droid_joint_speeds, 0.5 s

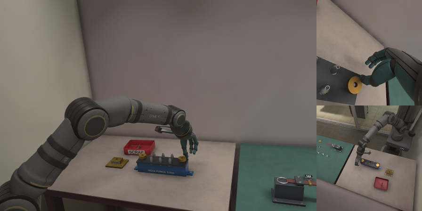R joints 43 41 21 73 -4 32 -16, 596 -245 66, 0 0 -100, 98 -20 0, 30, tips 13 21 103, 20 64 106, 5 63 105. Torso joints 458. Camera -260 -556 534, 86 43 -28, 42 -90 -8

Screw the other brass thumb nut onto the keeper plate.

[0.33, -0.01, 0.36, 0.15, 0.12, 0.11, -0.63, 0.52, 0.001, -0.012, 0.002, 0.000, 0.000, 0.000, 0.000, 0.000, 0.000, 0.000]
